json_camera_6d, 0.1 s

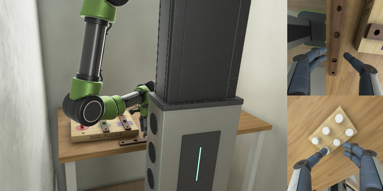R 394 45 1446, -5 95 31, 96 12 -24, 39, tips 0 -28 145, 12 27 146, -12 27 147. L 5 174 1115, -4 95 31, -33 -30 89, 42, tips 0 30 146, 12 -29 147, -12 -29 147. Base. Camera 563, 4 -95 -31
{"right": {"position": [0.394, 0.045, 1.446], "rotation": [0.271, -0.283, 0.920, 0.962, 0.125, -0.245], "gripper": 0.039, "thumb": [0.000, -0.028, 0.145], "index": [0.012, 0.027, 0.146], "middle": [-0.012, 0.027, 0.147]}, "left": {"position": [0.005, 0.174, 1.115], "rotation": [-0.943, 0.069, -0.324, -0.330, -0.301, 0.895], "gripper": 0.042, "thumb": [0.000, 0.030, 0.146], "index": [0.012, -0.029, 0.147], "middle": [-0.012, -0.029, 0.147]}, "base": [0.000, 0.000, 0.000]}

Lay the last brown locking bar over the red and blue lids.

{"right": {"position": [0.440, 0.048, 1.466], "rotation": [0.321, -0.283, 0.904, 0.946, 0.137, -0.293], "gripper": 0.038, "thumb": [0.000, -0.028, 0.145], "index": [0.012, 0.027, 0.146], "middle": [-0.012, 0.028, 0.147]}, "left": {"position": [0.005, 0.174, 1.115], "rotation": [-0.943, 0.069, -0.325, -0.330, -0.301, 0.895], "gripper": 0.042, "thumb": [0.000, 0.030, 0.146], "index": [0.012, -0.029, 0.147], "middle": [-0.012, -0.029, 0.147]}, "base": [0.000, 0.000, 0.000]}
